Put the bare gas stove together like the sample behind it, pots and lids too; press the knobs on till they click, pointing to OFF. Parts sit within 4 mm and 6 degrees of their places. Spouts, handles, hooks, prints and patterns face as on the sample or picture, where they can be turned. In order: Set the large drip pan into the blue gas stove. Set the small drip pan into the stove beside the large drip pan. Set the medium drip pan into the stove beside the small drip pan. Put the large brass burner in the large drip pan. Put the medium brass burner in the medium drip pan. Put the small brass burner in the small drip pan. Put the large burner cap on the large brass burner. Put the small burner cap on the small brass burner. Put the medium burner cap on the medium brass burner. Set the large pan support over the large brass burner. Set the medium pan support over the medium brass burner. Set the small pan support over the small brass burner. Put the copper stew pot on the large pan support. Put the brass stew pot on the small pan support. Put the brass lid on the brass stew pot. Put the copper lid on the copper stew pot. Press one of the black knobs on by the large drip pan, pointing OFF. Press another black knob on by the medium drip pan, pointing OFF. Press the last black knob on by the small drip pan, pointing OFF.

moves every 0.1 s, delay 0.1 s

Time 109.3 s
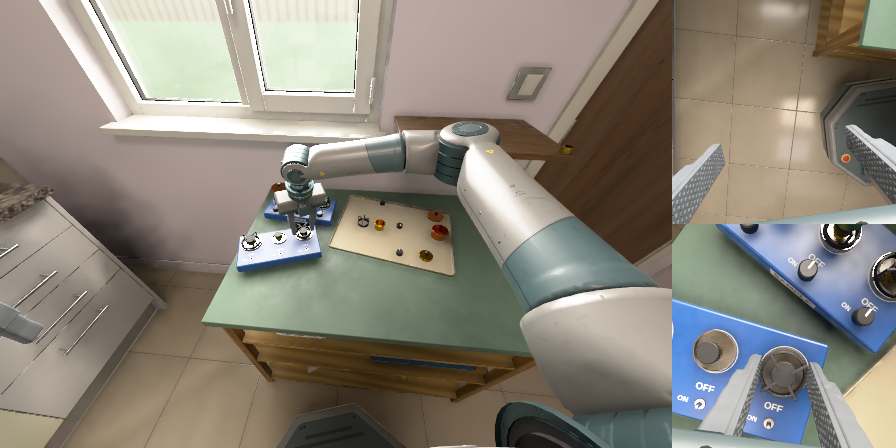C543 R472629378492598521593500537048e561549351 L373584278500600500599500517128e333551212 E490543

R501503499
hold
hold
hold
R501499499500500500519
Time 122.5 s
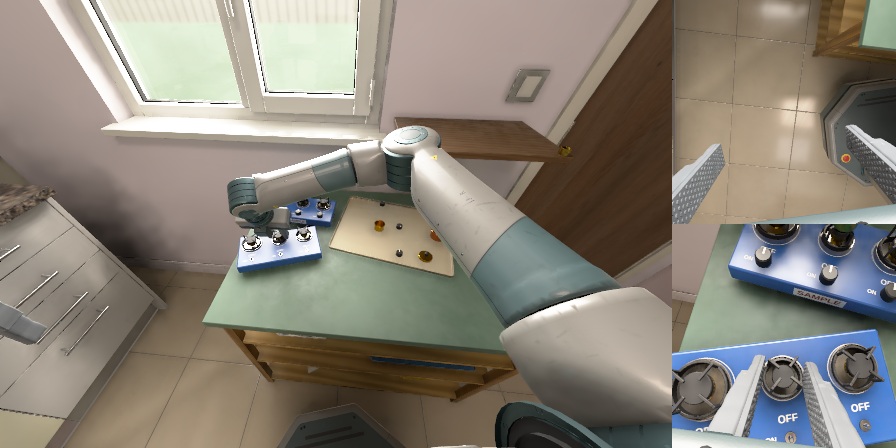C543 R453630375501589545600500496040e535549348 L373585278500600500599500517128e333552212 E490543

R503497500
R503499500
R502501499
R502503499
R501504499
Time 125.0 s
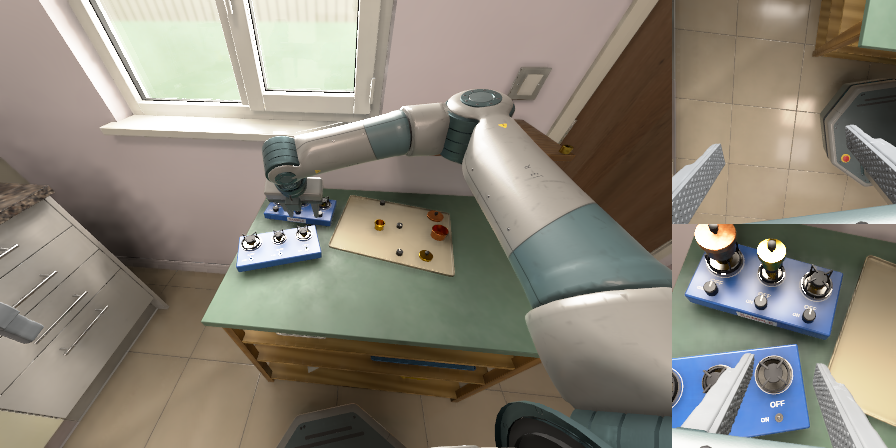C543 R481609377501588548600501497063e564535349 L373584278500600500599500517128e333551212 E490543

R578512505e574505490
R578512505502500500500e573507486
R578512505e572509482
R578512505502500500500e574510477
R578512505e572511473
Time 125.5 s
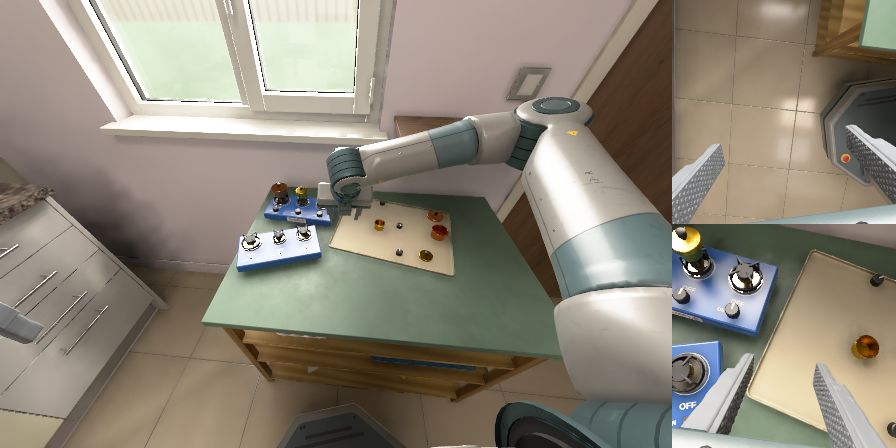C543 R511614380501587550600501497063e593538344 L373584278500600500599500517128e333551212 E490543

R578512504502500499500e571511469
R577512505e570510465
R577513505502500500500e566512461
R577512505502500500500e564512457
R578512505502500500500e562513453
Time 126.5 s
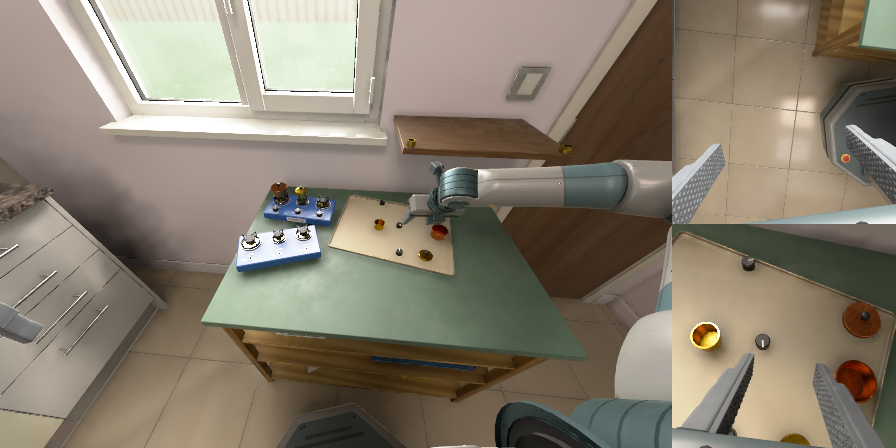C543 R570624385501584554600501498063e642546310 L373583278500600500599500517128e333551212 E490543

R561516503502501499500
R546517502
R527513501501500500500e510505484
R514507501e504500493
hold
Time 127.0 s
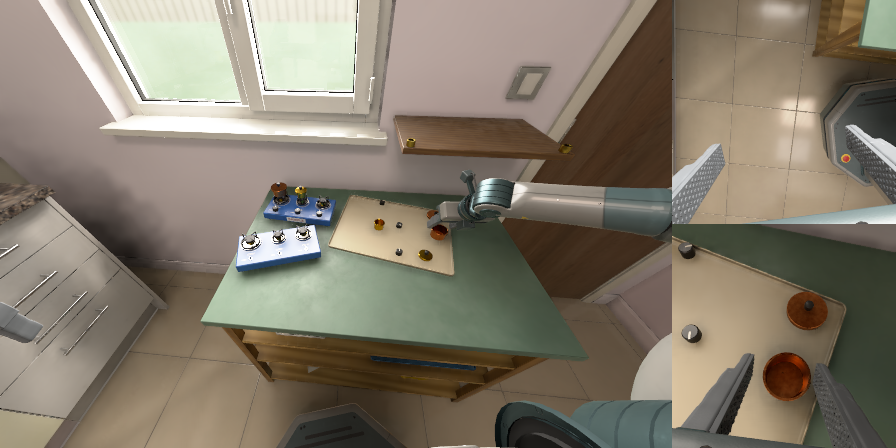C543 R587630386501583555600500497063e650550298 L373584278500600500599500517128e333551212 E490543

hold
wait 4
R499499499
R499499500
hold
hold
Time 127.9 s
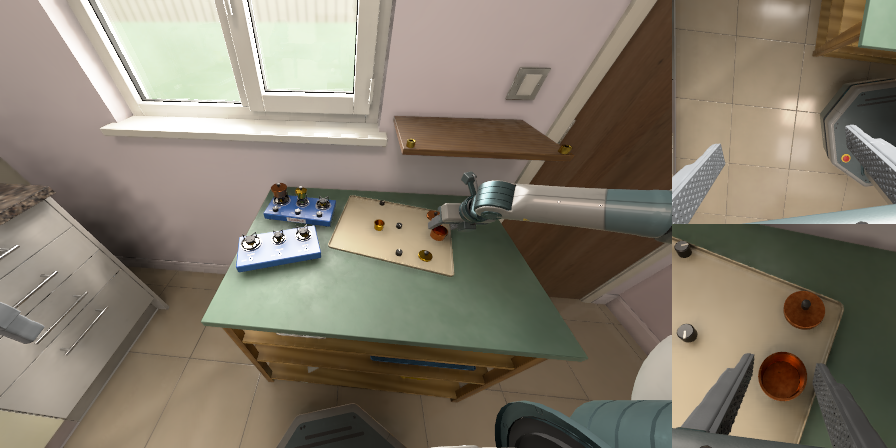C543 R587630387501583555600500497063e650550298 L373584278500600500599500517128e333551212 E490543

hold
R500507499
R501513499
R501518499
R501518499
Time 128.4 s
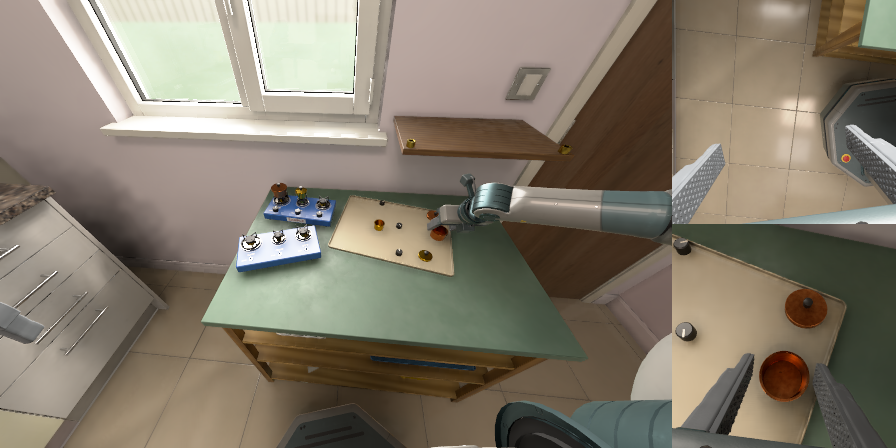C543 R587633387501583555600500497063e650551299 L373584278500600500599500517128e333551212 E490543

hold
R500507498
hold
hold
hold
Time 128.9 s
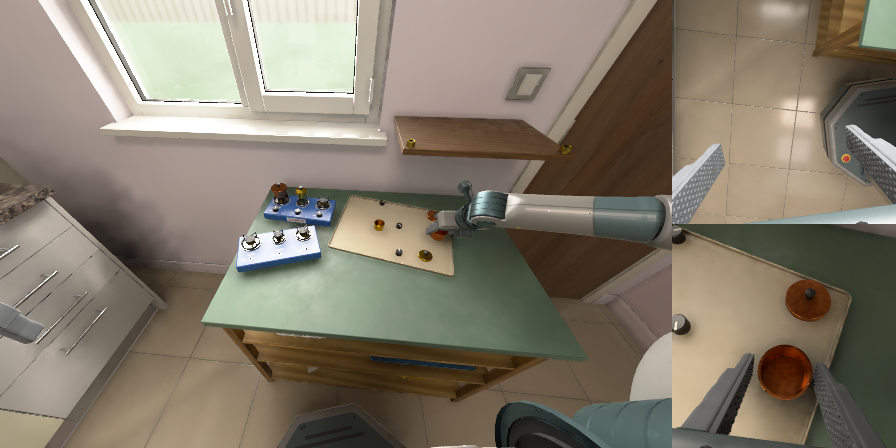C543 R587637386501583555600500497063e649552299 L373584278500600500599500517128e333551212 E490543

hold
R501499500500500500460
R501499500500500500460
R500499500500500500460
R500499499500500500490
R500493499500500500490
R500482499500500500490
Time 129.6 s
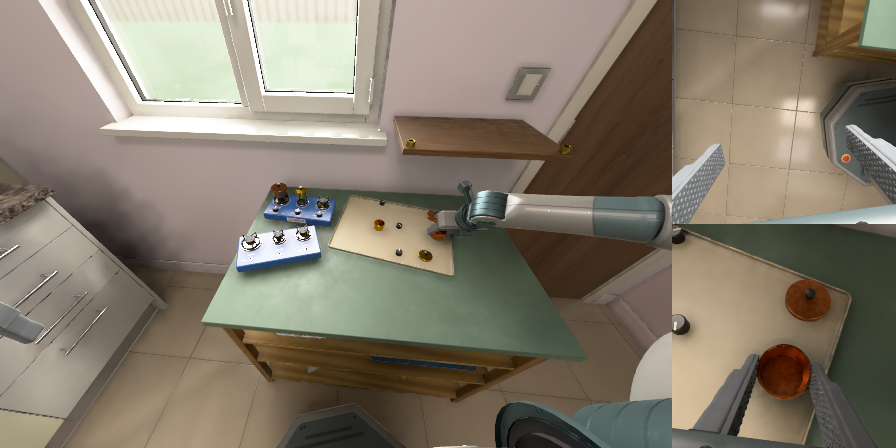C543 R587637387501583555600500497053e649552299 L373584278500600500599500517128e333551212 E490543

R492468499501499500500
R479457497501498500500
R462458495500496500500e489483517
R444466493500495500500e479484531
R432479492500494500500e470484542
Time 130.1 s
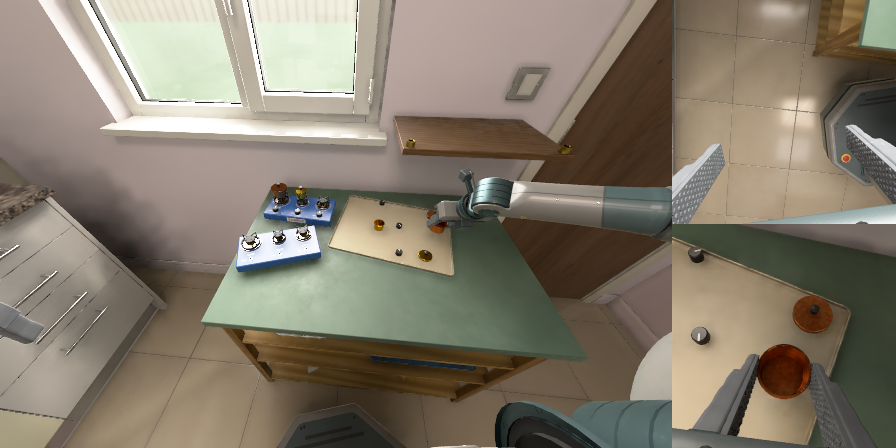C543 R580625386500583556600501500053e647548302 L373584278500600500599500517128e333552212 E490543

R425488491500493500500e463488548
R423492491500492500500e458489550
R423495491500492500500e454492550
R423496490500492500500e451494549
R422496490500492500500e447495548
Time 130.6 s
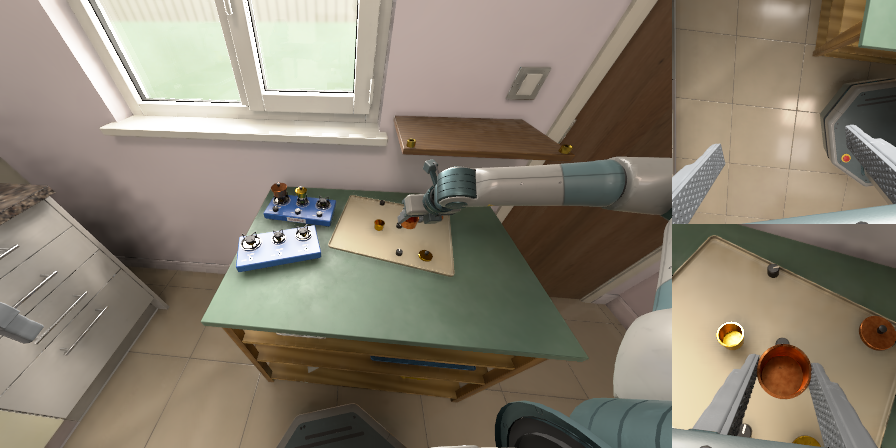C543 R552620383495583555600500509053e632544321 L373584278500600500599500517128e333551212 E490543

R422495490500492501500e443495545
R422496490500492501500e439495543
R423496490500492501500e438496539
R423495491500492500500e434496537
R423496490500492500500e433498533
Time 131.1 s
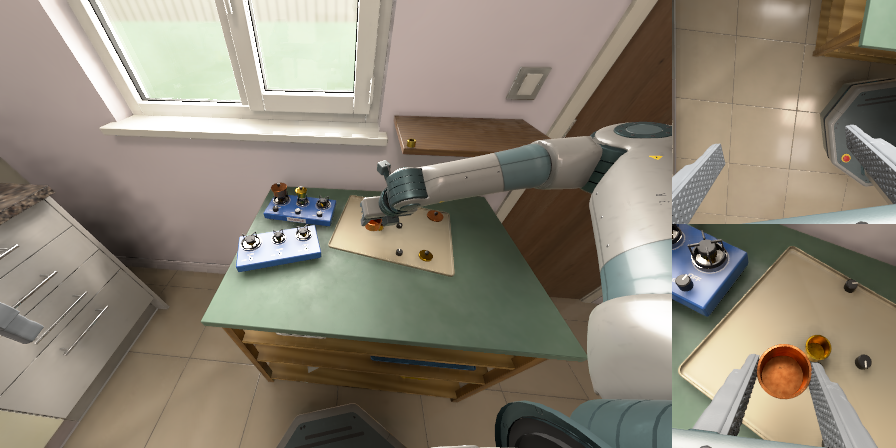C543 R522619379489583555598500519053e609541337 L373584278500600500599500517128e333551212 E490543

R423496490500492500500e430499530
R423496490500493501500e430500526
R422495490500492501500e431498522
R423495490500492501500e430498517
R423496490501492501500e431501514
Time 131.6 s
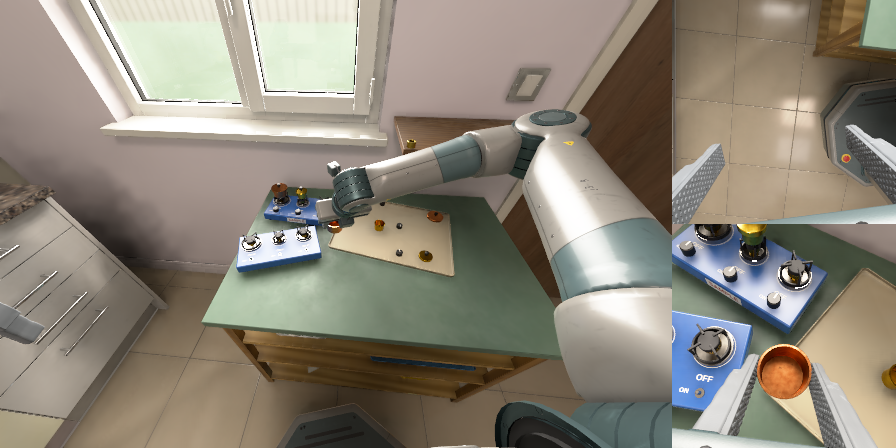C543 R492618376484583553596500529053e582541348 L373584278500600500599500517128e333552212 E490543

R423495491501492501500e431502510
R423495490501493501500e431502507
R423496490500492501500e430502503
R423495490500492501500
R423495490500492501500
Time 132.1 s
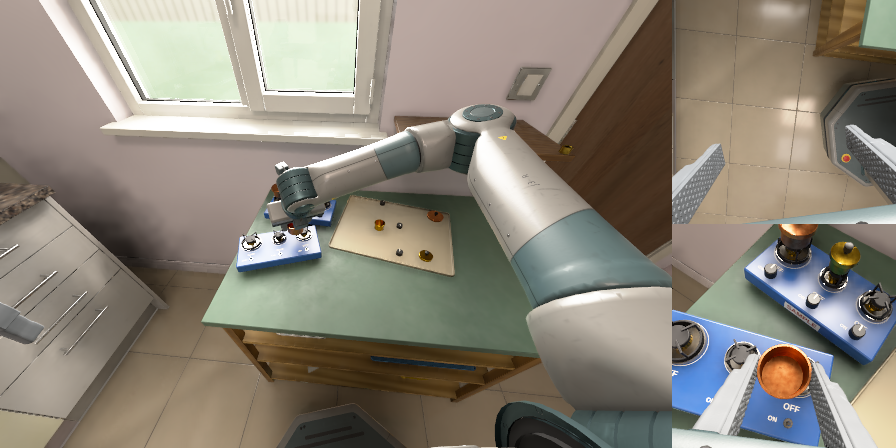C543 R459616372478583551592500539053e555541350 L373584278500600500599500517128e333551212 E490543

R424496490500492501500
R433500491501493501500e439507492
R447504493
R465506495501496501500
R481505497
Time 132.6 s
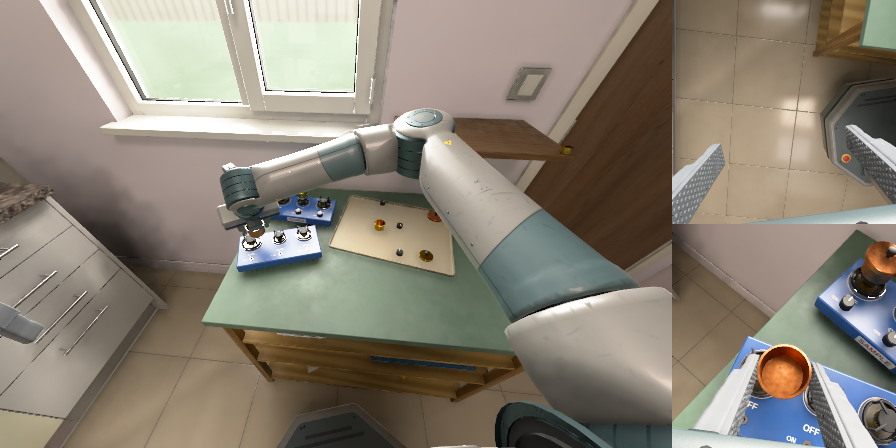C543 R435617369474583549589500546053e534543348 L373584278500600500599500517128e334551212 E490543

hold
R499500499500500500500
hold
hold
hold
